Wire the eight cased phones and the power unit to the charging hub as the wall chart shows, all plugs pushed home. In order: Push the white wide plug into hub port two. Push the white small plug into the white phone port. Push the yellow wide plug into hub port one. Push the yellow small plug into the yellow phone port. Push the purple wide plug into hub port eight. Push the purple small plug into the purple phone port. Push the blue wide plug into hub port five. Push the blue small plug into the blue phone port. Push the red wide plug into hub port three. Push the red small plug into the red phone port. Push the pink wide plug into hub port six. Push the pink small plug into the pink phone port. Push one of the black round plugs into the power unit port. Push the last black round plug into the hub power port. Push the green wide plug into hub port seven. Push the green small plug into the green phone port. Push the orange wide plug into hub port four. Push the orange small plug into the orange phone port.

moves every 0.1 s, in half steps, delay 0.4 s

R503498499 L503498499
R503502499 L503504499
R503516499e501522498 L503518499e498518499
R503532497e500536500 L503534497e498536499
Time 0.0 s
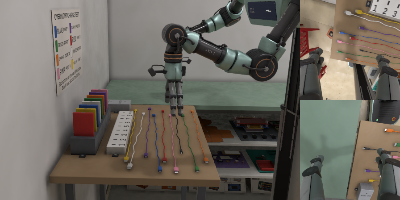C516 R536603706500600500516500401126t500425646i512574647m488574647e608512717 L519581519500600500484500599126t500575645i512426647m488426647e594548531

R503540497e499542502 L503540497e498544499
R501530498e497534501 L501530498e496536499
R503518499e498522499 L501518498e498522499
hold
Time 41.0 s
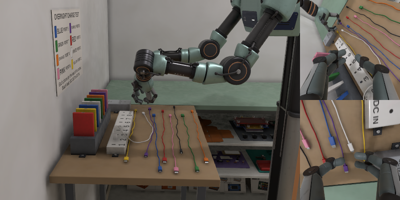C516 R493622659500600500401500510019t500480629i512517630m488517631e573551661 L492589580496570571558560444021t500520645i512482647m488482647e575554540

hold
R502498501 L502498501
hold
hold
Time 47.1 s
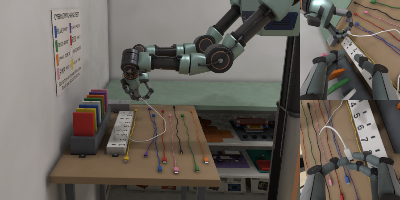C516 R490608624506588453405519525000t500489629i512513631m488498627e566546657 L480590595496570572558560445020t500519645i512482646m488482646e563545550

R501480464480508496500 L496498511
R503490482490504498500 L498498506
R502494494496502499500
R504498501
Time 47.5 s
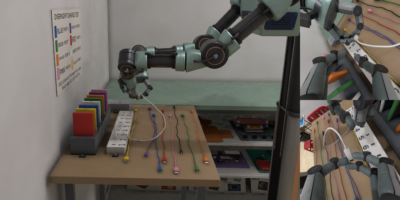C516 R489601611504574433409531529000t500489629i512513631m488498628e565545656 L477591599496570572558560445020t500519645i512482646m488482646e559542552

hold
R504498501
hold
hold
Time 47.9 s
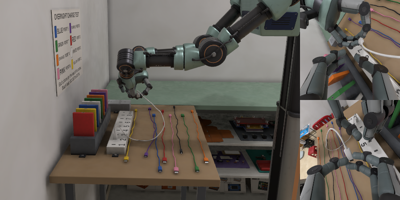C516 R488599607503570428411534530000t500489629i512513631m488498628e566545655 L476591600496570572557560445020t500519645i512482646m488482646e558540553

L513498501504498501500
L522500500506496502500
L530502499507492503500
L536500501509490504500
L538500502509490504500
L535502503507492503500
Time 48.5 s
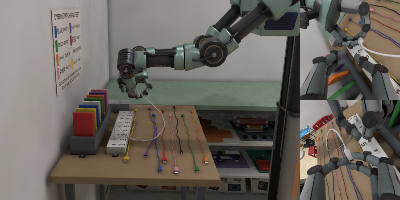C516 R488599607503570428411534529000t500489629i512513631m488498628e566545655 L476591600495569572558561446020t500519645i512482646m488482646e559541553

L523504502506496502500
L511504504t500496500i500504500m500504500
L504504506t500495500i500505500
L504504506t500495500i500505500m500505500
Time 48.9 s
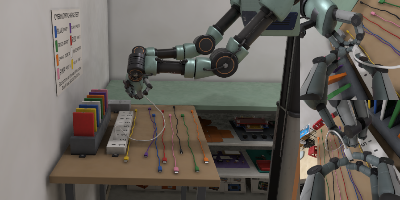C516 R489599607503570428411534529000t500489629i512513631m488498628e566545655 L483592600489564576560565453020t500519645i512482646m488482646e570551552

L504502506500498500500t500495500i500505500m500505500
L505500504t500495500i500505500m500505500
L504500501500500500500t500495500i500505500m500505500
L504500501t500495500i500505500m500505500
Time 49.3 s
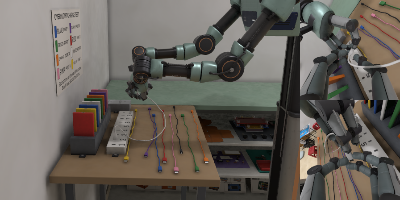C516 R488599607503570428411534529000t500489629i512513631m488498628e565545655 L486593601487562577560567456014t500516645i512485647m488484646e574553552

Lt500501500i500500499m500505500
Li500500499m500505500
L501500503m500505500
Lm500505500
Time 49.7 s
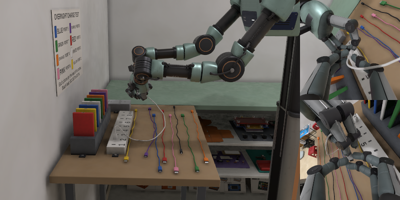C516 R489599607503570428411534529000t500489629i512513631m488498628e566545655 L486594602487562577560567456004t500510646i512489647m488490647e574554553

L504498501t500494498i500504499m500503499
L504498501t500482491i500513494m500511493
Lt500473485i500521490m500518489
L502498501t500474484i500522489m500518489
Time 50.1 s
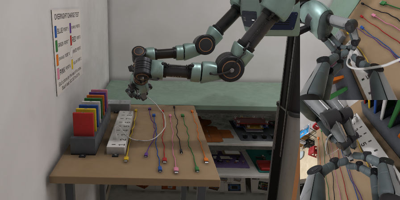C516 R488599607503570428411534529000t500489629i512513631m488498628e565545655 L486594602487562577560567456002t500511646i512489647m488495647e574554553

L502498501
L501498503t500475484i500523489
hold
L504498501t500475483i500524488m500516490
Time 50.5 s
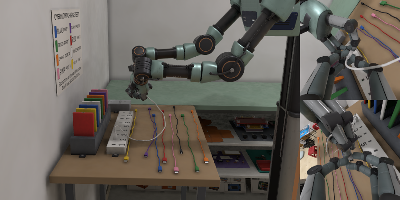C516 R488599607503570428411534529000t500489629i512513631m488498628e565545655 L486594602487562577560567456000t500507644i512490646m488501644e574554553

L504498501t500474483
hold
L502498501i500525487
hold
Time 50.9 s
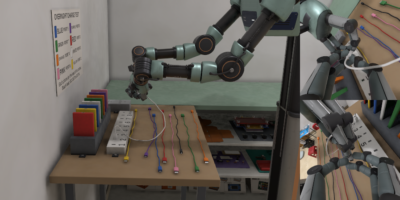C516 R488599607503570428411534530000t500489629i512513631m488498628e565545655 L486595602487562577560567456000t500506644i512490646m488503643e574554553

Rt500506496i500492496m500498499
Rt500502499i500497499m500499500
Rt500499500i500501500m500501500
Rt500498500i500502500m500502500
Rt500496500i500504500m500504500
Rt500495500i500504500m500505500
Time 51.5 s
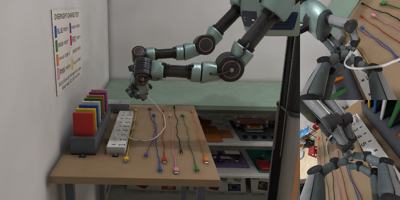C516 R488599607503570428411534530000t500489629i512513631m488498628e565545655 L486595602487562577560567456000t500506643i512490646m488503643e574554553

Rt500492500i500509500m500517502
Rt500495500i500505499m500516502
Ri500501499m500513502
Rm500507501
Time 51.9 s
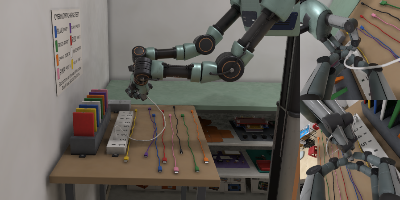C516 R488599607503570428411534529004t500487629i512515631m488500628e565545655 L486595602487562577560567456000t500506643i512490646m488503643e574554553

Ri500498500
hold
hold
hold
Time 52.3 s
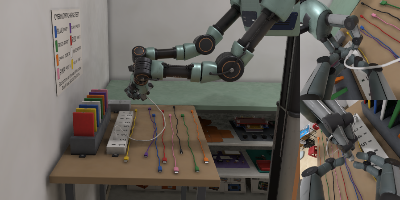C516 R489599607503570428411534529021t500480629i512521631m488516630e565545655 L486595603487562577560567456000t500506643i512490646m488503643e574554553

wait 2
R504498501
R505500510
R505502519
R505506530
R505508536
R506506534
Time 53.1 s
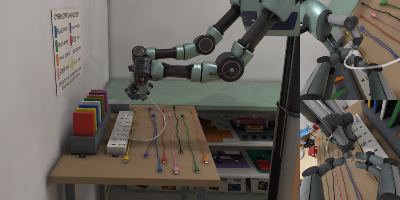C516 R489599607503570428411534529022t500480629i512519630m488519630e566545655 L486595603487562577560567456000t500506643i512490646m488503643e574554553

R505502526
R504500512
hold
R503498499
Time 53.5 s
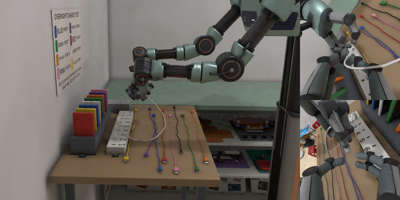C516 R489601613503570429411534530022t500480629i512519630m488519630e566546659 L486595602487562577560567456000t500506643i512490646m488503643e574554553

hold
hold
hold
hold
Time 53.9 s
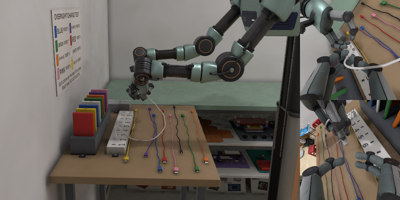C516 R489602616503570428411534529022t500480629i512519630m488519630e567547661 L486595603487562577560567456000t500506643i512490646m488503643e574554553

B501500495
B502500482
B504501464
B507501450
B508500441
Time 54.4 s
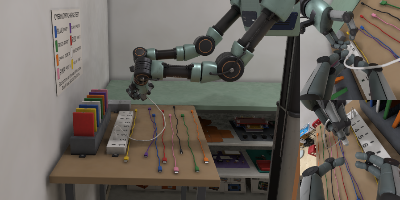C516 R489602616503570428411534530022t500480629i512519630m488519630e566547661 L486595603487562577560567456000t500506643i512490646m488503643e574554553

B508500440
B507501446
B505501460
B503500478
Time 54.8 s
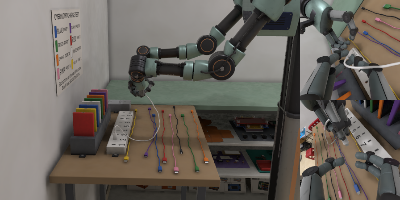C516 R490602633495570429415534540022t500480629i512519630m488519630e570547667 L485594619496562578555567450000t500506643i512490646m488503643e568554559

hold
hold
hold
hold
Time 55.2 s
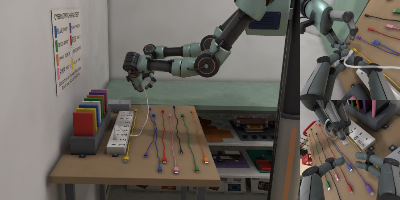C516 R492602654485570430421534551022t500480629i512519630m488519630e578547676 L486595642507563578547567442000t500506643i512490646m488503643e558554570

hold
hold
hold
hold
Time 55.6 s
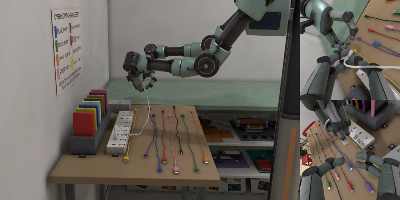C516 R492602654484570430422534552022t500480629i512519630m488519630e578547677 L486595641507562578547567442000t500506643i512490646m488503643e558554571

R509500504502496505500 L496492481495498502500
R516502508506490513500 L487486461490496505500
R525504514507484520500 L479478438484494507500
R528506515510480525500 L473474425480492507500
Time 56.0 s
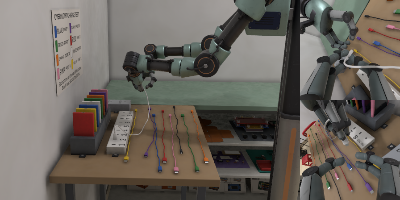C516 R492602654484570430422534552022t500480629i512519630m488519630e578547677 L486595642507562578547567442000t500506643i512490646m488503643e558554571

R531508519511480528500 L471472416477492508500
R531506519511480528500 L470472417477492508500
R534504518511478528500 L469472419478492507500
R537502516511476528500 L468472417477492508500
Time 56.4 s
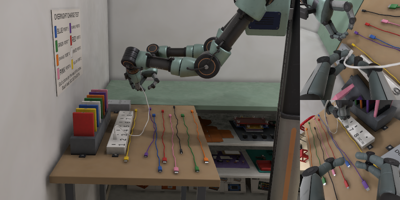C516 R496603656483571432414523546022t500480629i512519630m488519630e582550677 L482592632502569572546563438000t500506643i512490646m488503643e557554568

R537502515511476526500 L469472419477492508500
R537502515513476527500 L470470417476492508500
R538498513512478524500 L470472417477492508500
R539496511512478524500 L469474419477492508500
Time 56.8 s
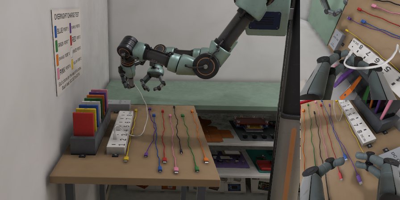C516 R502604660478573435405501532022t500480629i512519630m488519630e591555677 L474586614494580560547555431000t500506643i512490646m488503643e555554560

R539496509514476525500 L470472417477492508500
R539494509515476523500 L468474423477492508500
R540494507513476522500 L460484437483492506500
R541494505513474522500 L450494457488494504500
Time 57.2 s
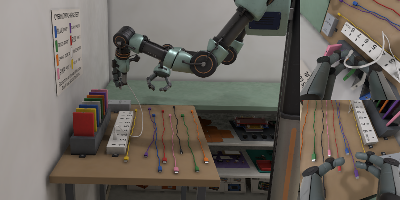C516 R510605663475574438403480514022t500480629i512519630m488519630e600560677 L467581595485588544548546425000t500506643i512490646m488503643e551551552

R541492505513474522500 L440506479492498503500
R541488505513474522500 L433512495
R542488503513474522500 L437516503
R542488501514474520500 L443518504
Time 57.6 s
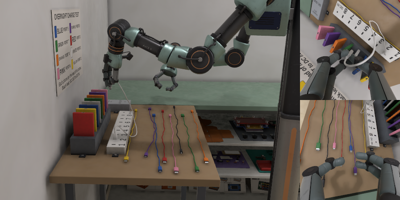C516 R518604665473576441408462494022t500480629i512519630m488519630e610563677 L458577580478593530551537422000t500506643i512490646m488503643e546547546

R536488501511480517500 L465518501
R526490499508486512500 L485514501
R513496499504492506500 L500508500
hold
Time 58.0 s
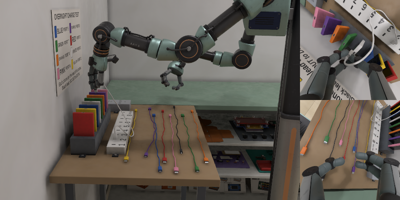C516 R527602666471578444419449472022t500480629i512519630m488519630e619565677 L443580578478593528550536422000t500506643i512490646m488503643e536538550

R502498501
hold
hold
hold
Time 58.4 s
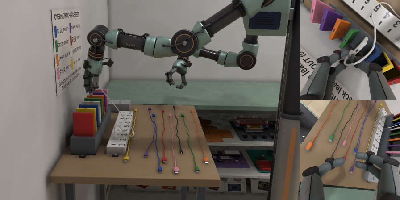C516 R531600666470579446426445461022t500480629i512519630m488519630e625565677 L440583578477593528550536421000t500506643i512490646m488503643e532533553

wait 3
L503498499
L502500494501498498500
L503502493
L504504491498498499500
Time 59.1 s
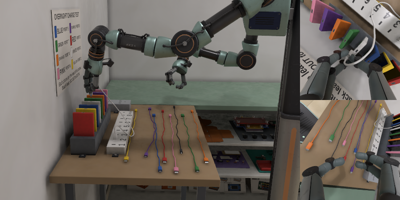C516 R531600666471579446425445462022t500480629i512519630m488519630e625565677 L440583578477593528550536422000t500506643i512490646m488503643e532534553

L505504491498498499500
L505504491
L505504493
L503506497
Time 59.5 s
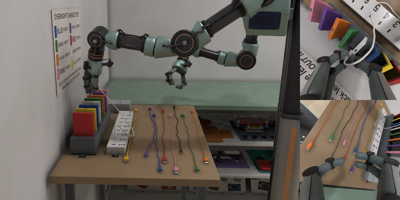C516 R531600666471579445425446462022t500480629i512519630m488519630e625565677 L439584577478593528551536422000t500506643i512490646m488503643e532533552

L503508499
L502508501
L504506501
L504506500
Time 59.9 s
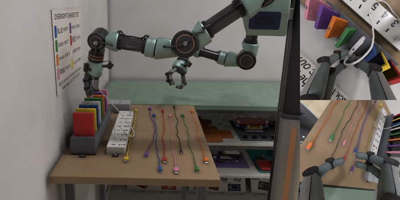C516 R531600666471579445425445462022t500480629i512519630m488519630e625565677 L440586576478594527552535422000t500506643i512490646m488503643e532534551

L504506500
L505508498
L505510498
L505514498
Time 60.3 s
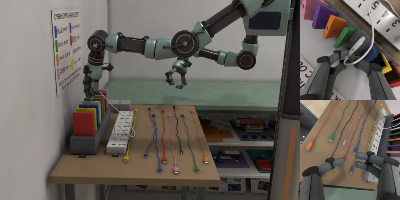C516 R531600666471579445425446462022t500480629i512519630m488519630e625565677 L440588576478594527552535422000t500506643i512490646m488503643e532534552

L505516498
L506518496499498497500
L506520496
L506522496
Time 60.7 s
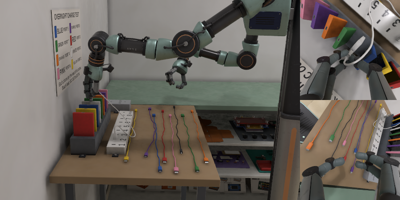C516 R531600666471578445425445462022t500480629i512519630m488519630e625565677 L440589575477593528552536422000t500505643i512489646m488503643e533534551

L505522498
L505520498t500478486i500528486
L508520497
hold
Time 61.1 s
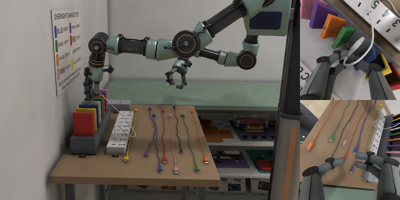C516 R531600666471578445426445462022t500480629i512519630m488519630e624565677 L440590575477593527553536423000t500503642i512488647m488503643e533534551

hold
L505508498
L504498500500500500500
L502498501t500479487i500529485
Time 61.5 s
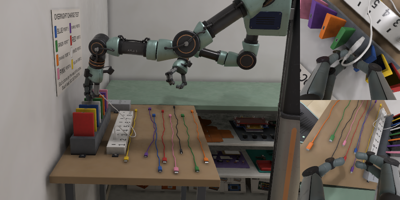C516 R531600666470578445426445462022t500480629i512519630m488519630e624565677 L440591575477593528553536423000t500503642i512488647m488503643e533534551

R503498499 Lt500484490i500522489m500513492
Lt500494497i500508497m500504498
Lt500501500i500499500m500499500
Lt500501500i500498500m500498500
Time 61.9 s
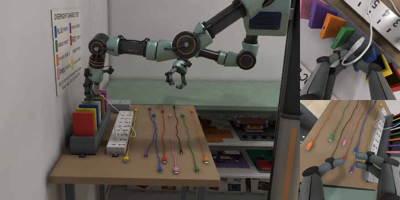C516 R531600666471579445425446462022t500480629i512519630m488519630e624565677 L440590575477593528553536423000t500503642i512488647m488503643e533535551

Lt500502500i500497500m500498500
Lt500503500i500497500m500497500
Lt500509501i500493499m500485501
Lt500511502m500484502
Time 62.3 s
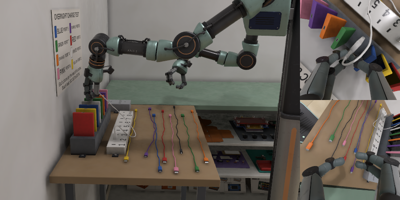C516 R531600666471578445425445462022t500480629i512519630m488519630e625565677 L440590575477593528553536423000t500505643i512486647m488501644e533535551

Lt500509502i500497499m500486502
Lt500506502i500502500m500492502
hold
hold
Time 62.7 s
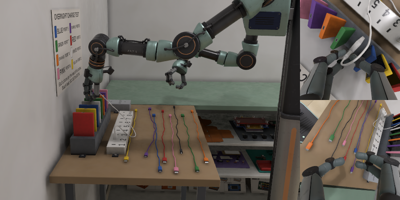C516 R531600666471579445425446462022t500480629i512519630m488519630e625565677 L440591575477593528553536423007t500511643i512481647m488493644e533535551

hold
hold
hold
hold
L504496500
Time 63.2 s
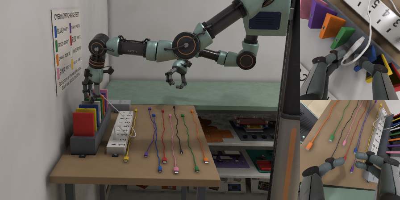C516 R531600666471579445425446462022t500480629i512519630m488519630e625565677 L440591575477593528553536423019t500519646i512482647m488482646e533535551

L506496496
L509496493499500497500
L513476490
L515452489500500500500
L526444495502498501500
L543446504501494498500
L563458520501488498500
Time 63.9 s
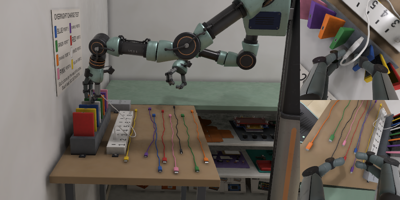C516 R531600666471579445425446462022t500480629i512519630m488519630e625565677 L441590574478594527553535423020t500519646i512482647m488482646e534535551

L578472530500482496500
L583492530501476492500
L579510522500472489500
L573526511501466487500
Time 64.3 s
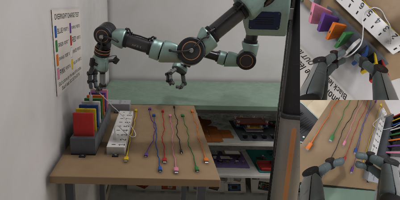C516 R531600666471579445425446462022t500480629i512519630m488519630e625565677 L448579574477593527556535425020t500519646i512482647m488482646e538540547

L565532504501464487500
L564538501501464487500
L563536503501464487500
L566538502499464487500
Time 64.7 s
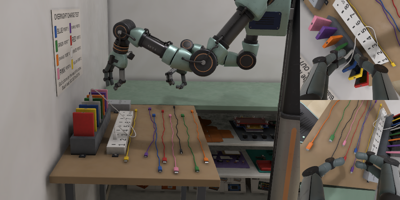C516 R531600666471578445425445462022t500480629i512519630m488519630e625565677 L465579579477595522571532437020t500519646i512482647m488482646e549550547

L564536501498464489500
L564536501500464489500
L566536502501464487500
L564536501501464487500
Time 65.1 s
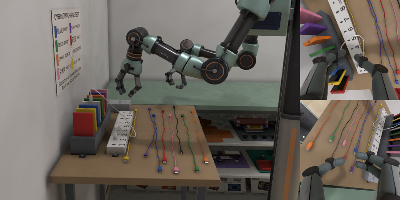C516 R531600666471579445425446462022t500480629i512519630m488519630e625565677 L478587579481597517588525459020t500519646i512482647m488482646e560557548

L562536501498464489500
L560534500498466489500
L555532502500468489500
L543524500501476492500
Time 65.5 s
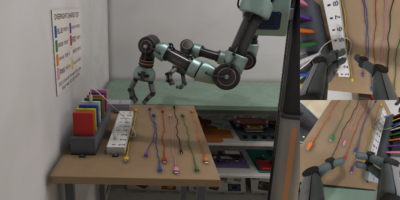C516 R531600666471579445425445462022t500480629i512519630m488519630e624565677 L492595579485598512597516485020t500519646i512482647m488482646e572562550

L528514500500484496500
L515506499
L504502500
hold
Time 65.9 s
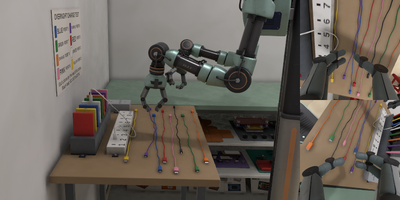C516 R531600666471578445425445462022t500480629i512519630m488519630e624565677 L504603579491599508599508510020t500519646i512482647m488482646e583565552

hold
L503498499 B500501501
B499509509
B496523524
